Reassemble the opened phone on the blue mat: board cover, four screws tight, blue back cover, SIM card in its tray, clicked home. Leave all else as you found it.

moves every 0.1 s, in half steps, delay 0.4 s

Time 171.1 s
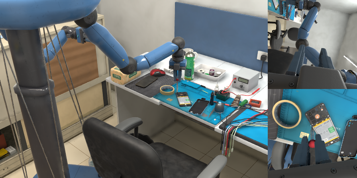C529 R556725676500600500600500492016e485681641 L435668719586501449500400499034e352685678

R500500503500396500500
R500500503500396500500
R500500503500394500500
R500500503500394500500
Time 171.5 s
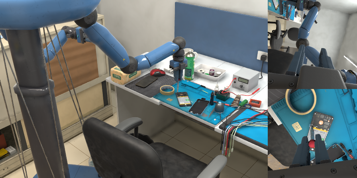C529 R557725677500600500576500566016e486680642 L435668719586501449500400499034e352685678

R500500503500396500500
R499498501500396500500
R497498503500396500500
R497500503500396500500
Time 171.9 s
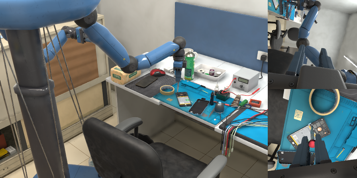C529 R557725677500600500506500600016e486680642 L435668719586501449500400499034e352685678

R496500499501394499500
R496498499501394499500
R496500501499396499500
R496500501499396499500
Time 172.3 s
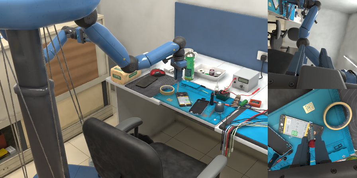C529 R556725678499600500433500574016e486680643 L435668719586501448500400499034e352685678

R496500499500394500500
R497498497500394500500
R497498497500396500500
R500498497500396500500
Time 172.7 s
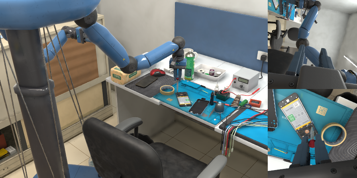C529 R555725678500600500400500504016e485681642 L435668719586501448500400499034e352685678

R500500497500396500500
R500500497500396500500
R500500497500396500500
R500498497500402500500
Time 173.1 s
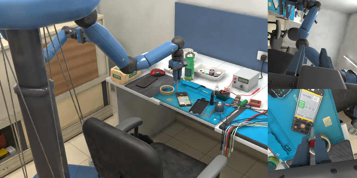C529 R555725678500600500428500431016e485681642 L435668719586501448500400499034e352685678

R500498497500438500500
hold
hold
R500500500500500500500
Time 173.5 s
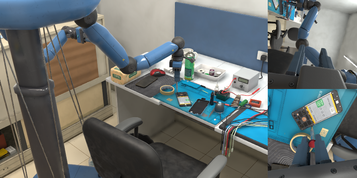C529 R555725677500600500498500400016e485681642 L435668719586501449500400499034e352685678

hold
hold
R500502500
R500506500
R499510501
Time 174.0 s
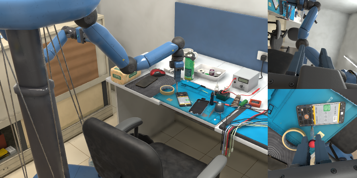C529 R555725677500600500516500401016e485681642 L435668719586501449500400499034e352685678

R499512501500506500500
R500508500500544500500
R500508503500584500500
R500508503500602500500
R500508503500604500500
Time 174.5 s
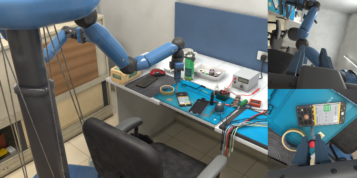C529 R555727677500600500515500401016e485681642 L435668719586501448500400499034e352685678

R500508503500606500500
R500508500500606500500
R501508499501606501500
R501508499501606501500
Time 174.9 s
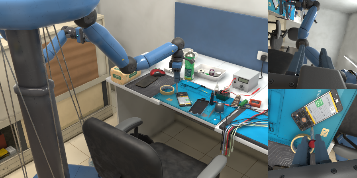C529 R555727678500600500456500410016e485681642 L435668719586501449500400499034e352685678

R501508501499606501500
R501508501499606501500
R501508501499606501500
R500508497501606501500
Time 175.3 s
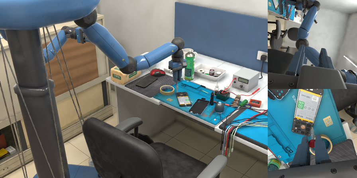C529 R555727678500600501405501469016e485681642 L435668719586501449500400499034e352685678

R500508497501606501500
R500508497501606501500
R501508499500606503500
R501508499500606503500
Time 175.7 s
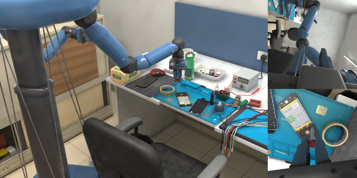C529 R556727678501600500411501546016e485680642 L435668719586501448500400499034e352685678

R499508496501606501500
R497508497500606500500
R497508497501606501500
R497508497501606501500
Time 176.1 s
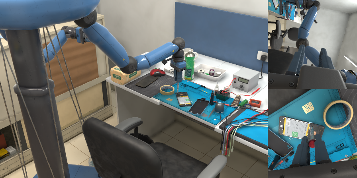C529 R557727678500600500471500596016e486680642 L435668719586501448500400499034e352685678

R497508497501606501500
R497508497501606501500
R496508499501606501500
R496508499501606501500
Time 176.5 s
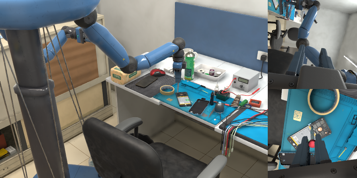C529 R556727677501600500549499587016e486681642 L435668719586501448500400499034e352685678

R499508501500606503500
R499508501500606503500
R496508501500606500500
R496506501500600500500
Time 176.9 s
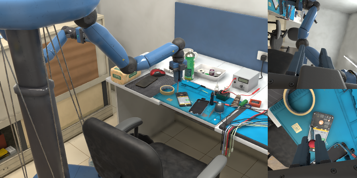C529 R556727677501600500596499526016e485681641 L435668719586501448500400499034e352685678

R499498499501564501500
R499490499501516501500
R500490500500462500500
R503494500500418500500
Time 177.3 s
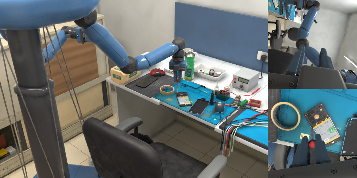C529 R556727677500600500587499450016e485681642 L435668719586501449500400499034e352685678

R503496500500402500500
R503498500500400500500
R501500501500398500500
R501500501500398500500
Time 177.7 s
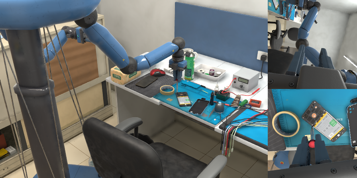C529 R556726677500600500588500453016e485681642 L435668719586501449500400499034e352685678

R501500501500398500500
R501500501500398500500
R500500500500398500500
R499498501500398500500
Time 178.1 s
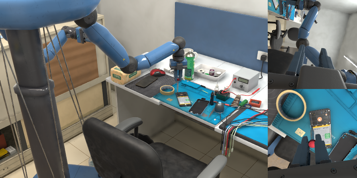C529 R556725677500600500596500528016e486680642 L435668719586501449500400499034e352685678

R500498503500398500500
R500500503500398500500
R499500501500398500500
R499500501500400500500
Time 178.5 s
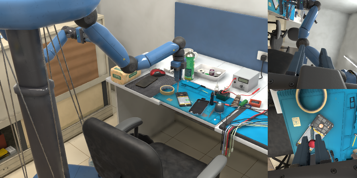C529 R556725677500600500549500587016e486680642 L435668719586501448500400499034e352685678

R499500501500398500500
R497498500500398500500
R497498500500398500500
R497500500500406500500
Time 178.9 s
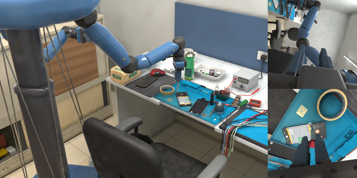C529 R556725678500600500474500596016e486680642 L435668719586501449500400499034e352685678

R499500501500442500500
R500500500500480500500
hold
hold
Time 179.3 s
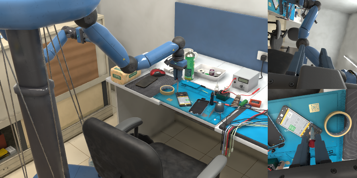C529 R556725678500600500414500551016e486680642 L435668719586501448500400499034e352685678

R500502500
R500506500
R500510500
R500512500500506500500
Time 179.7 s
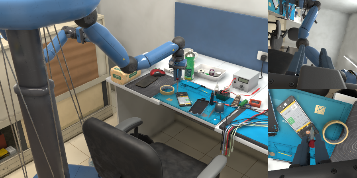C529 R556725678500600500407500536016e486680642 L435668719586501448500400499034e352685678

R499508499500542500500
R500508497500578500500
R499508499500596500500
R501508499500600503500
